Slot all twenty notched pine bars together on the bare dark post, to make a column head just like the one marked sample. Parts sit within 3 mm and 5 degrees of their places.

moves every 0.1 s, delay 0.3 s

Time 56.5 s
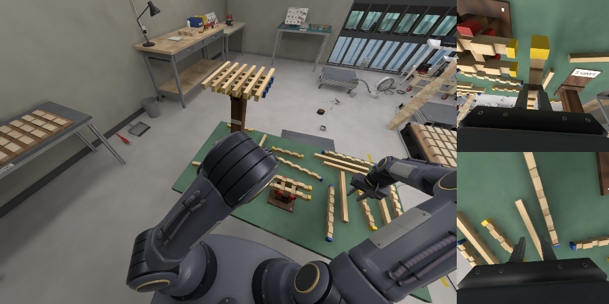C549 R646668326499600500423500563030e609560277 L546654359519585550407500536017e505549283

R532515492500482499500 L524505477500502500500
R524515494500485499500 L512510488
R517515495500488499500 L504511495
R509515497500493499500 L499508499
R503512498
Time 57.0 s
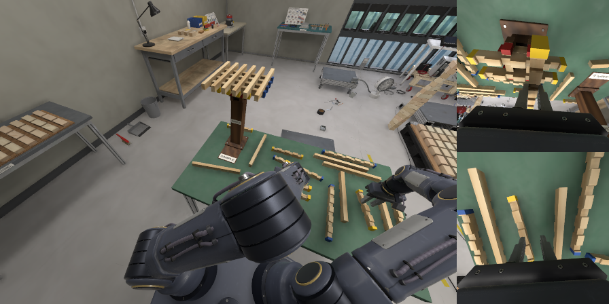C549 R665676321500600500406500533030e619572276 L565651343521585549408499540017e512552269

R499506499 L498499499
hold
hold
hold
hold
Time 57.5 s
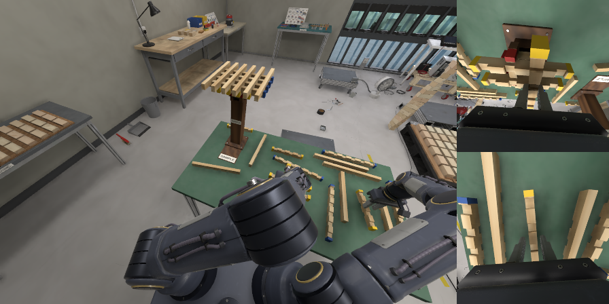C549 R670683320500600500402500522030e623579276 L566655341521585549408500540017e514554268

hold
hold
R499498500 L498499500
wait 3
R499506499 L498504500
R499512500 L498508500501500499500
R499515500 L498510500
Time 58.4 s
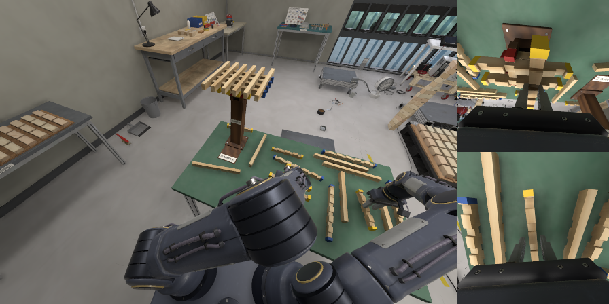C549 R670683320500600500403500522030e623579276 L566655341521585549408500540017e514554268

R498513499 L499509499
R498507498 L498506499
R499501499
hold
R499499499501500501470 L499500499500500500513
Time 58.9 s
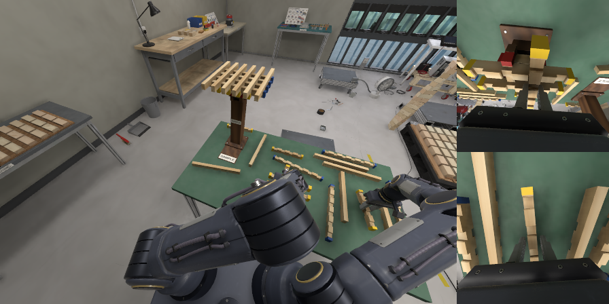C549 R670689320500600500403500522030e624582277 L566659342522584549408500540017e516556268

hold
R499499499500500500500
L499499500
hold
hold
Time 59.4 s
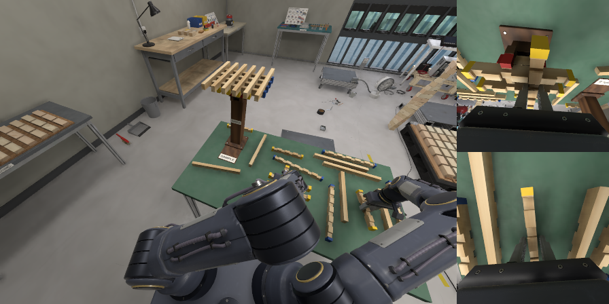C549 R670690320499600500403499522020e624583277 L565659342522584549408500540026e516556269

hold
R499486499 L499487499
R496473500 L496476500
R483464502500501500500 L480475505496500502500
R468464504500502500500 L464481511493500503500
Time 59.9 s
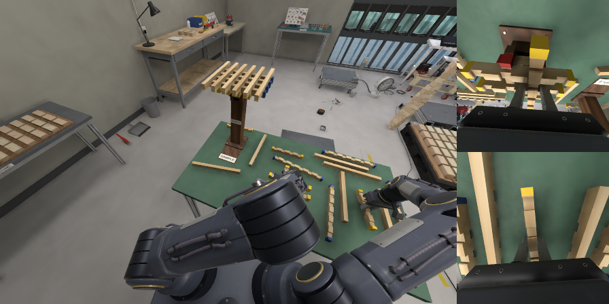C549 R670688320500600500403500522017e624582276 L565658342522584549408500540030e515555268

R456469507500503500500 L454489516491500504500
R450476507500503500500 L450495516491500504500
R448480508500503500500 L450499516491500504500
R447481508500503501500 L450500516491500504500
R447482507500503501500 L451500516491500504500
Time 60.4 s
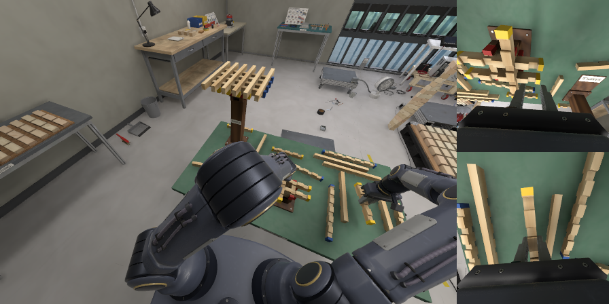C549 R653672323500600500403500526017e614564274 L548649348517591539408500540030e499544281

R446482507500503500500 L450500516490500504500
R446482508499503500500 L449500516490500504500
R447483508499503500500 L450500516491500504500
R447483507500503501500e483486496 L450500516491500504500
R448482507500503501500e484488495 L451500515491499504500
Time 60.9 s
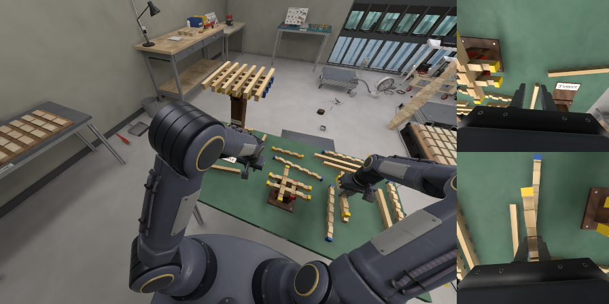C549 R627663327500600500405500531017e604553273 L524650356511597524409500540030e485541294

R447482507500503500500 L450500516491499504500
R446483508500503500500 L452500516492500504500
R447484508 L459500513493500504500
R448486508500502500500 L467500510494500503500
R457495505500503500500 L482500505
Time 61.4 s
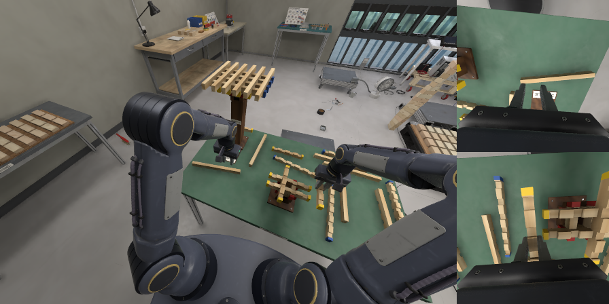C549 R597653332500600500407500537017e592544272 L495650366503600506408500540030e469542306

R470505503 L494500501
R484511501
R495512500500500501500 L500499499
R499508500
hold
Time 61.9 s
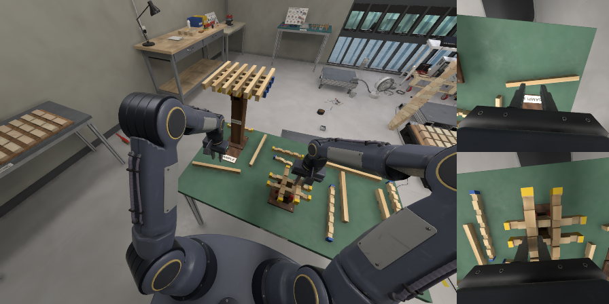C549 R577652335501600500408501540017e586543276 L487650369501600500408500540030e466544309

hold
hold
R500499499
hold
R501500499
L501499499
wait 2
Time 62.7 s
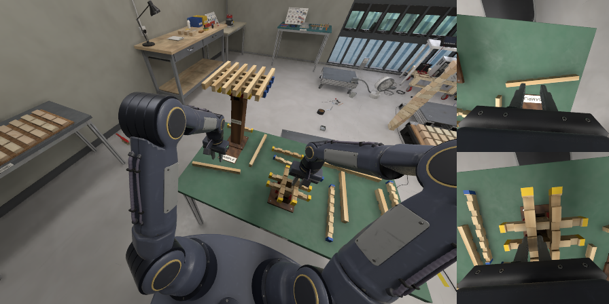C549 R577655335500600500408500540017e586543277 L487650369500600500408500540030e466544309

L499500499
R499500499
R499504499
R499509498
R499511499
R500510499500500500513
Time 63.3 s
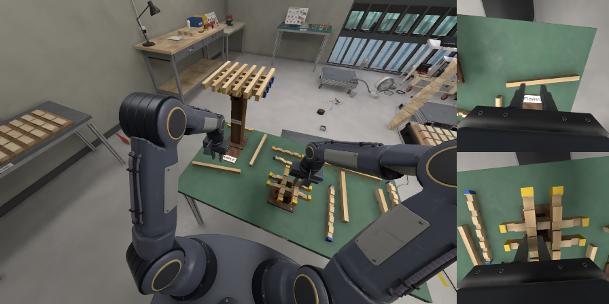C549 R577655335500600500408500540017e586543277 L487650369500600500408500540030e466544309

R500506499
hold
hold
hold
hold
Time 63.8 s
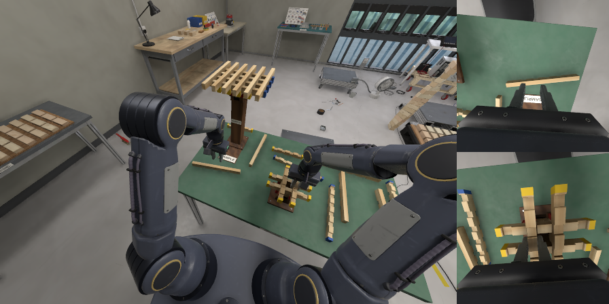C549 R577660335500600500408500540019e586545280 L487650369500600500408500540030e466544309

R499489499
R498479497
R493472489
R487471480
R482475472
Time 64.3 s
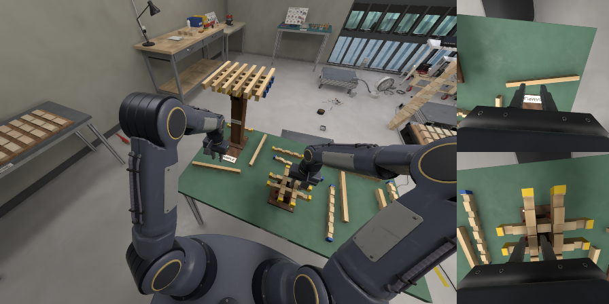C549 R577657335500600500408500540030e586545279 L487650369500600500408500540030e466544309

R479481467
R478485466
R477486466
R480488470
R486491477
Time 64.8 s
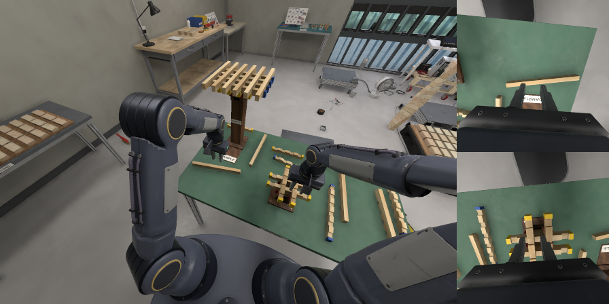C549 R569645322500600500408500540030e584537264 L487650369500600500408500540030e466544309

R492495487
hold
R499500499500500500500
hold
hold
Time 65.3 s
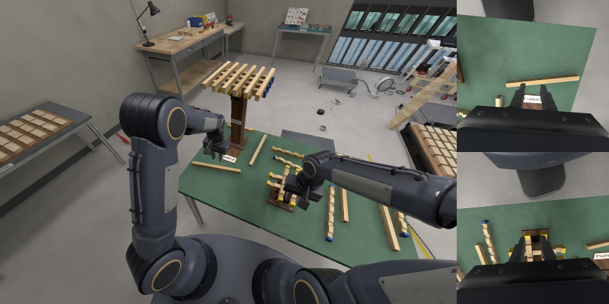C549 R562640311500600500408500540030e582535251 L487650369500600500408500540030e466544310

hold
B499503497
B498509493
B497515488
B496521483
B494527479
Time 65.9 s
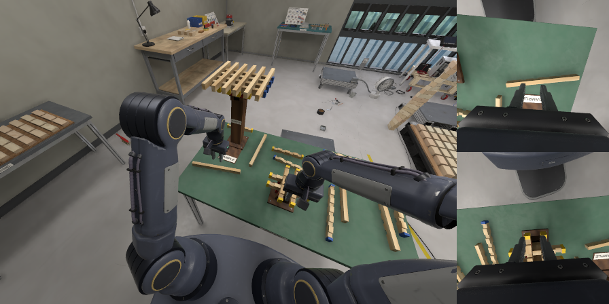C549 R561640310500600500408500540030e581534251 L487650369500600500408500540030e465544310

B493533474
B492538469
B491545464
B490550461
B490554457
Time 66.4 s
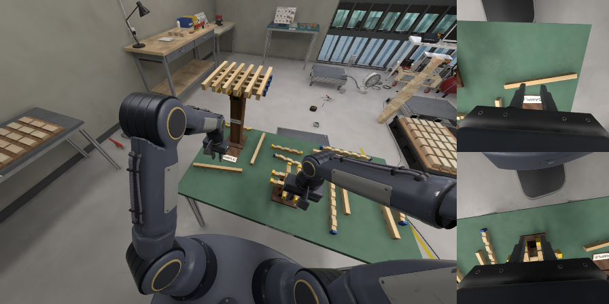C549 R561640310500600500408500540030e582535251 L487650369500600501408500540030e466544310

B489556455
B488562451
L499499499 B488565448
B488568446
B488569445
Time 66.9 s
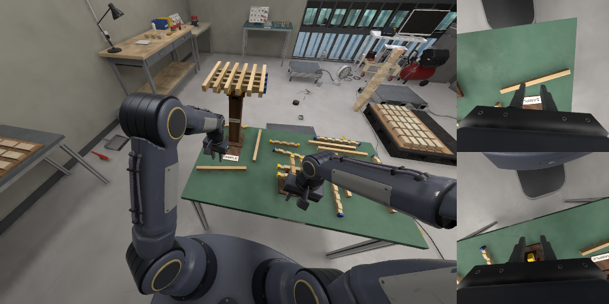C549 R561640311500600500408500540030e582535251 L487650369500600500408500540030e466544310

B487572443
B487571443
B487574441
B488572443
B487573442
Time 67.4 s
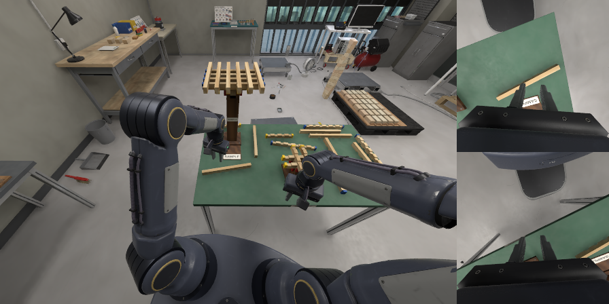C549 R562640311500600500408500540030e582535251 L487650369500600500408500540030e466544310

B487570444
B487570444
B488566447
B488565448
B489561452
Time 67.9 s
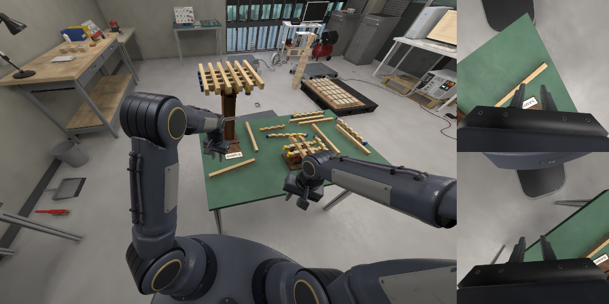C549 R561640311500600500408500540030e582535251 L487650369500600500408500540030e466544310

B489558455
B490554457
B490550460
B491544465
B492539469
